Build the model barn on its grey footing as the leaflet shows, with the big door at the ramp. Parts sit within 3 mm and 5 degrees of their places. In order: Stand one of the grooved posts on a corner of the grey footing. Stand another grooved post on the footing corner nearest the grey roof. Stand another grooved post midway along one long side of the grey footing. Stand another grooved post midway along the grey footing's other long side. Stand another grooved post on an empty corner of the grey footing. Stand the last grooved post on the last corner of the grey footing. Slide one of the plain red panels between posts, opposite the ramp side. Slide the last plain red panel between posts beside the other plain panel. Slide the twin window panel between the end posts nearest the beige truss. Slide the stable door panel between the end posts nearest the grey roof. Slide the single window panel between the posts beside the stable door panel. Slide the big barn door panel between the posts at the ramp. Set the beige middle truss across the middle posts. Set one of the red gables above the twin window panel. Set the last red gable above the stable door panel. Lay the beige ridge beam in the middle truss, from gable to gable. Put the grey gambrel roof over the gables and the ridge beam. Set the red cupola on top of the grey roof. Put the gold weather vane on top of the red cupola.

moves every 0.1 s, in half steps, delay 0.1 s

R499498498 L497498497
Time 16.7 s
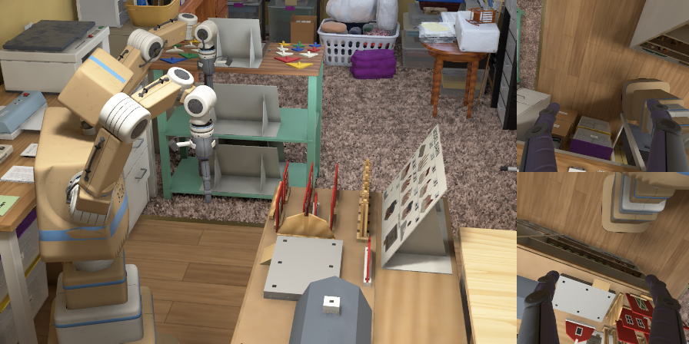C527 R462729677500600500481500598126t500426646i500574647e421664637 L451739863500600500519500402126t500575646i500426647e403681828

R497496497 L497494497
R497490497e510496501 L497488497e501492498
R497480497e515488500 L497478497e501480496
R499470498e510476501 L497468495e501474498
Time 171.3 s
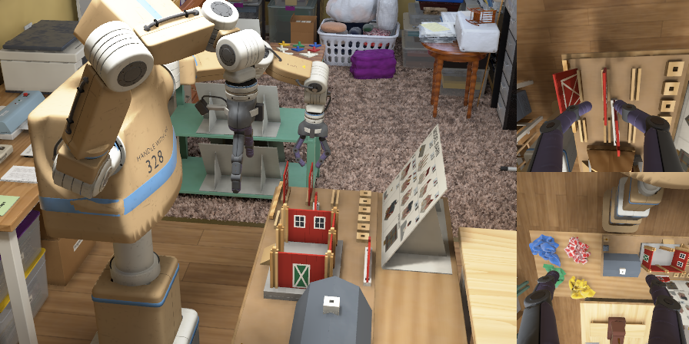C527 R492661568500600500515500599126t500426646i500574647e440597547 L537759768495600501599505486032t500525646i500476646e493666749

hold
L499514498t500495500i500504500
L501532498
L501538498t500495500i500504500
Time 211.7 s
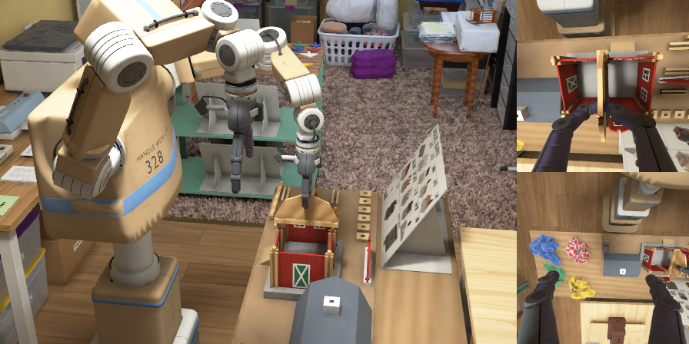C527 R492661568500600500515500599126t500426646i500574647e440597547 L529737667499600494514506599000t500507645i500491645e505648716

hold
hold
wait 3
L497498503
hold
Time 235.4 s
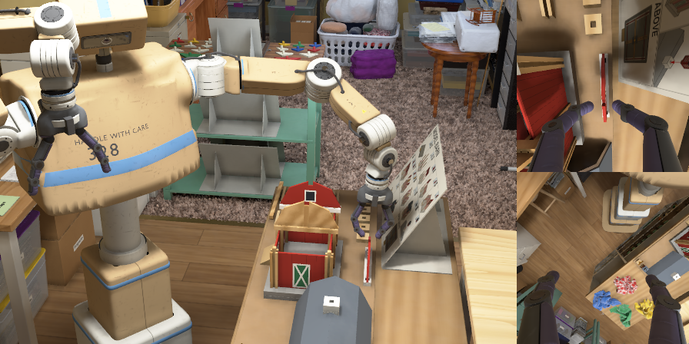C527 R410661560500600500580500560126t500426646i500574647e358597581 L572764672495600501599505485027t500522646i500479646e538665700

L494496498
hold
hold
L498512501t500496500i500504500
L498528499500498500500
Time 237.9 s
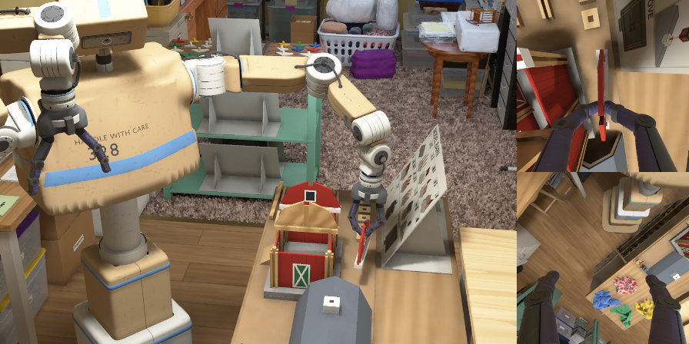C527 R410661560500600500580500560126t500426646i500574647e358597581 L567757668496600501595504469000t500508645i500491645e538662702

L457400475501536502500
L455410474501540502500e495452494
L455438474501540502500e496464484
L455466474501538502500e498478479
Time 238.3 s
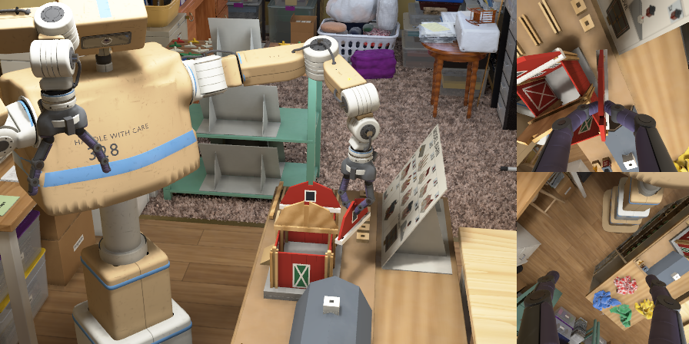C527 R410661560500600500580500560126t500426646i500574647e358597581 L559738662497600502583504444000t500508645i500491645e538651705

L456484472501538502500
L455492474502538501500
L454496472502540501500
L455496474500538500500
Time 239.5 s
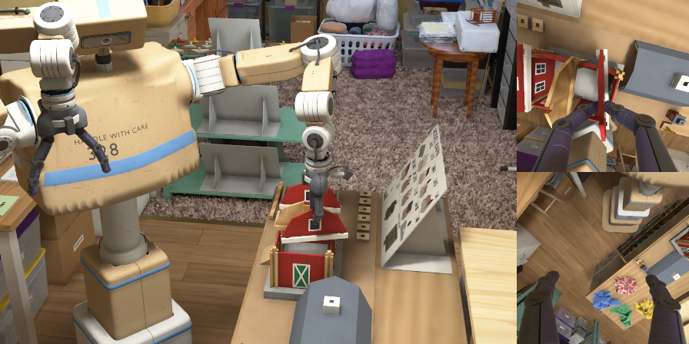C527 R410661560500600500580500560126t500426646i500574647e358597581 L532736644500600506510506401000t500508645i500491645e536646690

L463496477500534500500
L470496483500526500500
L480502490499514502500
L492506498
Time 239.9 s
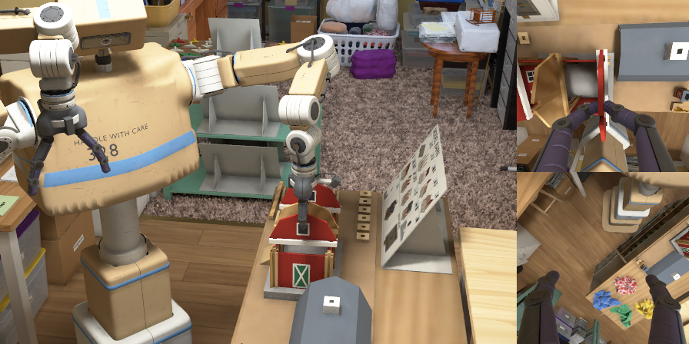C527 R410661560500600500580500560126t500426646i500574647e358597581 L525736640501600506487507401000t500508645i500491645e534644683

L498504501
L498502501
L498500501
hold
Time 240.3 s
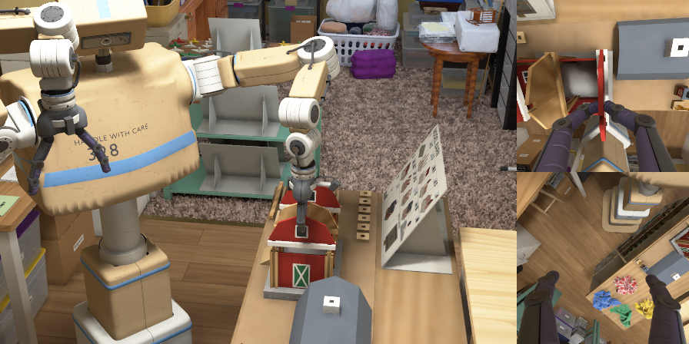C527 R410661560500600500580500560126t500426646i500574647e358597581 L525737639500600506487506401000t500508645i500491645e534645682

L498496501501500498500
hold
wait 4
L499498504
hold
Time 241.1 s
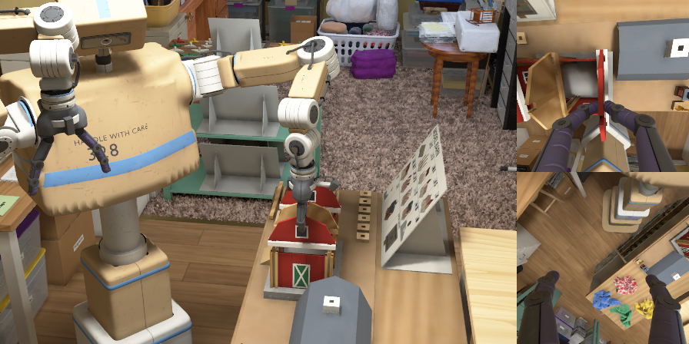C527 R410661560500600500580500560126t500426646i500574647e358597581 L525737639501600506487506401000t500508645i500491645e534645682

hold
hold
L498500501498502501500
L498504501496502501500
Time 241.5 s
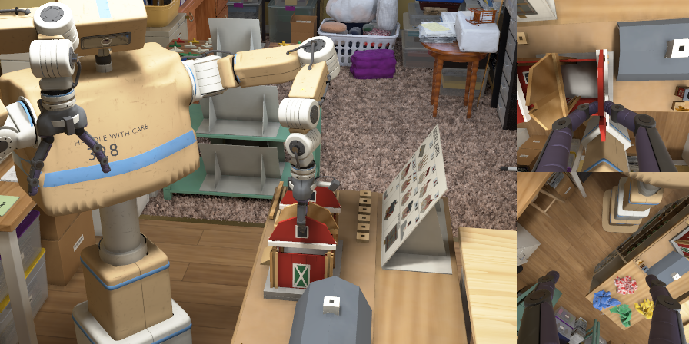C527 R410661560500600500580500560126t500426646i500574647e358597581 L525737640501600506487506401000t500508645i500491645e534645682

L498504501
L498504501
L498508501
L498512501
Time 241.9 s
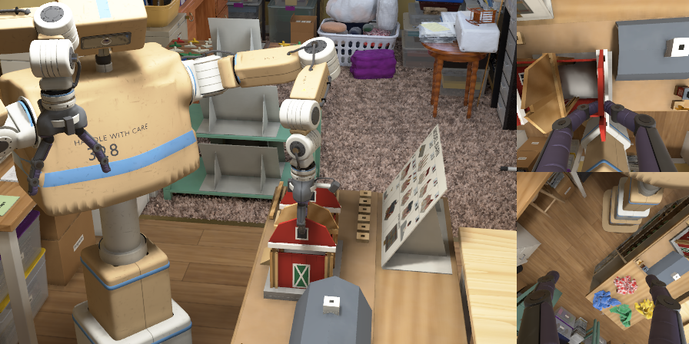C527 R410661560500600500580500560126t500426646i500574647e358597581 L525739640501600505486505401000t500508645i500491645e535646683

L496516501
L496516501
L498508501
hold
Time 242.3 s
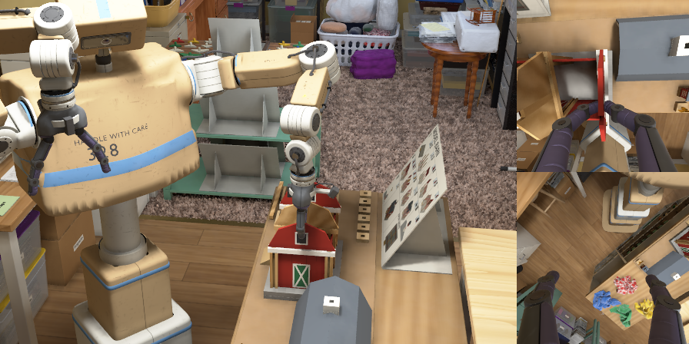C527 R410661560500600500580500560126t500426646i500574647e358597581 L525743640501600505486505401000t500507645i500491645e535648683

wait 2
Lt500490495i500517492
Lt500501500i500501500
Lt500502500i500498500
Lt500504500i500496500
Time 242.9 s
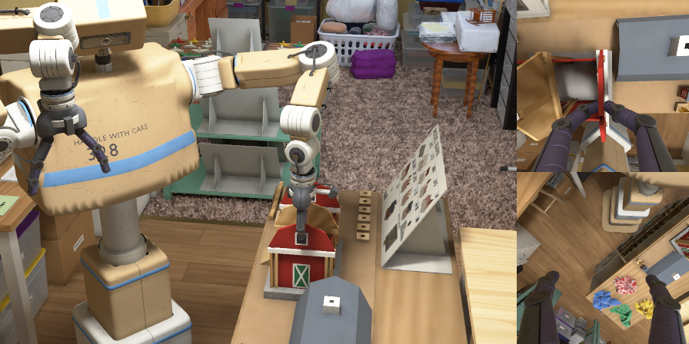C527 R410661560500600500580500560126t500426646i500574647e358597581 L525743640501600504486504401002t500509645i500490646e535648683

Lt500511500i500490500
Lt500519500i500481500
Lt500515501i500485501
hold
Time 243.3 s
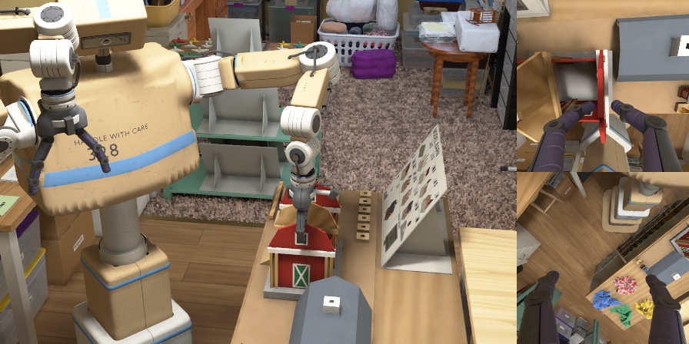C527 R410661560500600500580500560126t500426646i500574647e358597581 L525743640501600504486505401030t500524645i500477646e535648683

Li500498500
hold
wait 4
L498488501
L498472501
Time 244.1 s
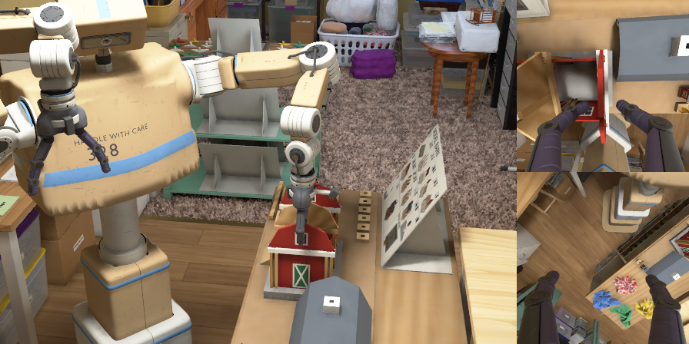C527 R410661560500600500580500560126t500426646i500574647e358597581 L525743640501600505486505401039t500528646i500473646e535648683

L498452501
L498438501
L498440499e489454503
L498454501e486454498
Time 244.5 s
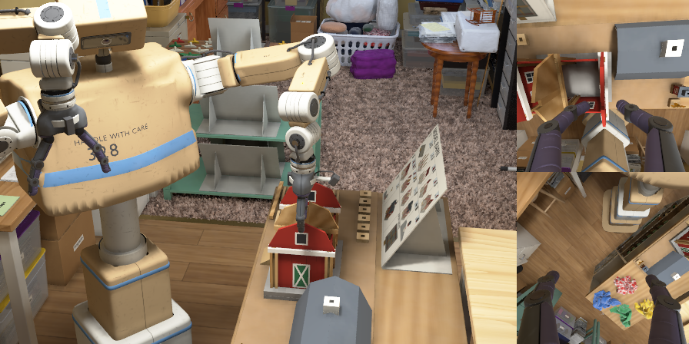C527 R410661560500600500580500560126t500426646i500574647e358597581 L525733640501600504486504401039t500528646i500473646e535644685

L498470501e492476498
L498486499
hold
L498498501
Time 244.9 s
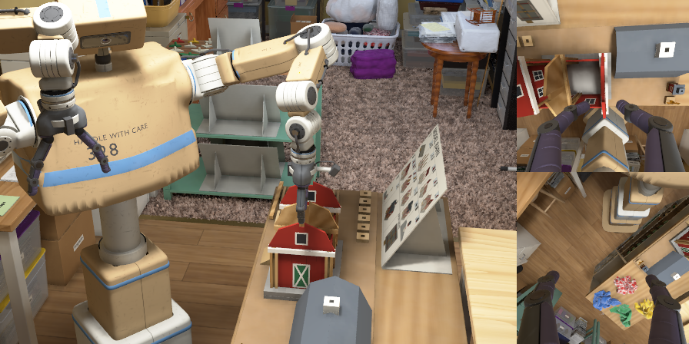C527 R410661560500600500580500560126t500426646i500574647e358597581 L525728640501600504486504401039t500528646i500473646e533637685

hold
B500500502
B501499510
B502499521
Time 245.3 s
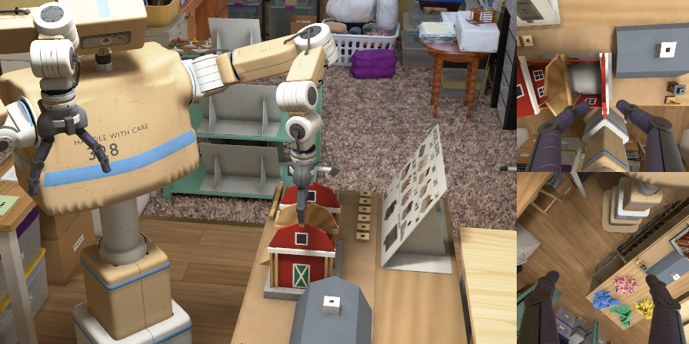C527 R410661560500600500580500560126t500426646i500574647e358597581 L525728640501600504486505401039t500528646i500473646e533638686

B503498532
B503497543
B504497553
B505497561
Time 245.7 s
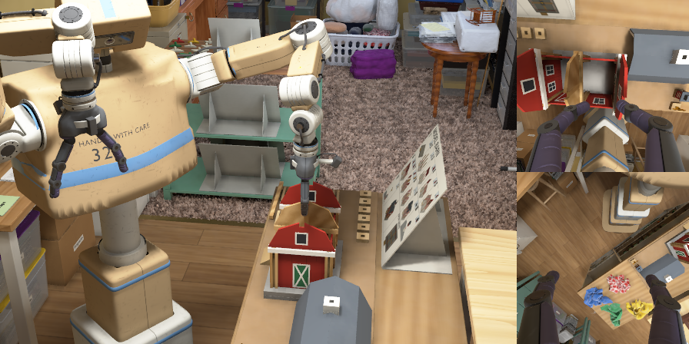C527 R421661559500600500573500569126t500426646i500574647e366597575 L527728652500600505497505400039t500528646i500473646e530638696

B506496568
B507496573
B507496576
B506495578
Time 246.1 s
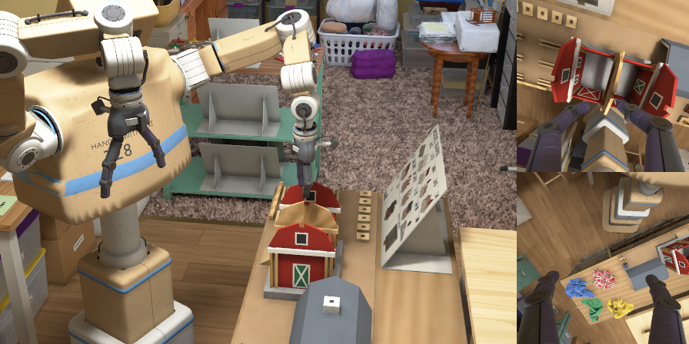C527 R446661562500600500555500584126t500426646i500574647e390597564 L526728677499600504521504402039t500528646i500473646e518638723

B507495580
B507496577
B506496572
B506496568
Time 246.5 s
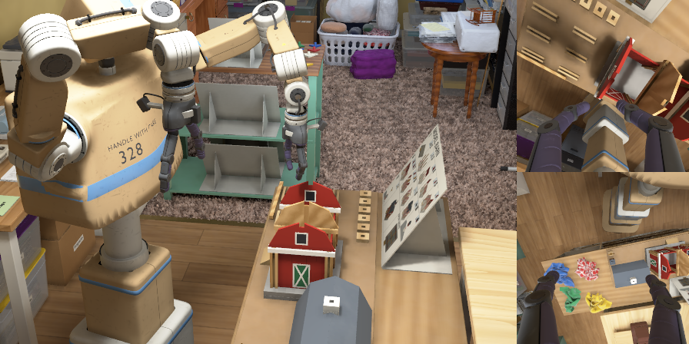C527 R468661571500600500534500594126t500426646i500574647e414597560 L520728701498600504543504410039t500528646i500473646e501638744

B505496561
B504497553
L496496499 B504498545
B503498534
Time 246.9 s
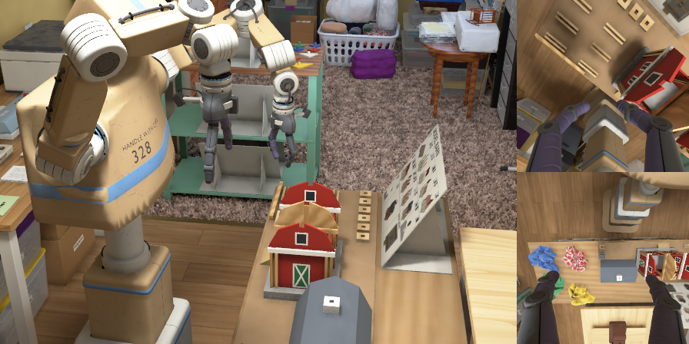C527 R481661579500600500519500598126t500426646i500574647e427597560 L513728715498600504556504417039t500528646i500473646e490638754

B502498523
B501499511
hold
hold
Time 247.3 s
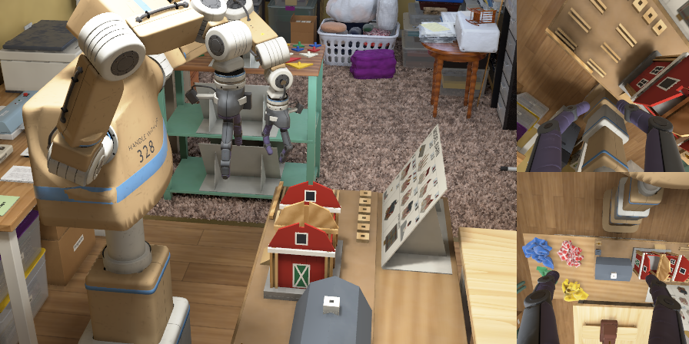C527 R486661582500600500513500599126t500426646i500574647e435597560 L510728721497600504561504421039t500528646i500473646e483638758

hold
hold
L497504503500488500500
L498510508500474500500
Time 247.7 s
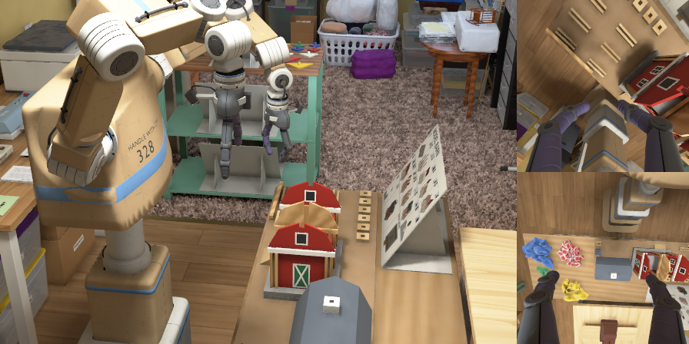C527 R486661582500600500513500599126t500426646i500574647e435597560 L509728721497600504563505423039t500528646i500473646e483638759

L497512510500466500500
L497514510500464500500
L497514510500462500500
L497514510500462500500
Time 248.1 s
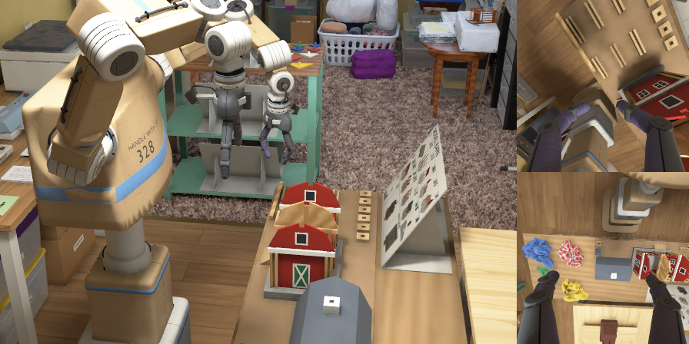C527 R486661582500600500513500599126t500426646i500574647e435597560 L509731723496600503579505439039t500528646i500473646e483640760

L497516510501462498500
L497514510501464498500
L497514512500462500500
L497514512500462500500
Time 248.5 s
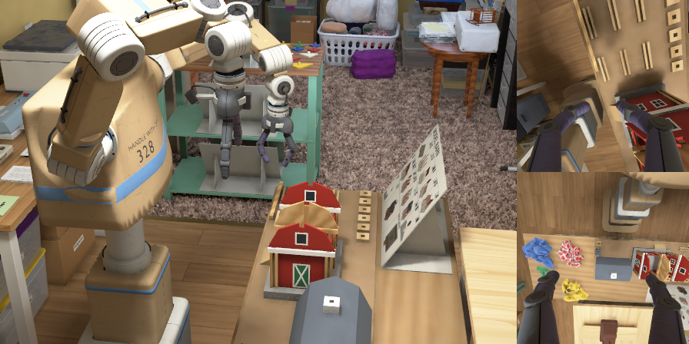C527 R486661582500600500514500599126t500426646i500574647e435597560 L509735725496600501593504464039t500528646i500473646e482644762

L495516511500464500500
L497514510500464500500
L497514510502462501500
L497514510502462501500e502508501
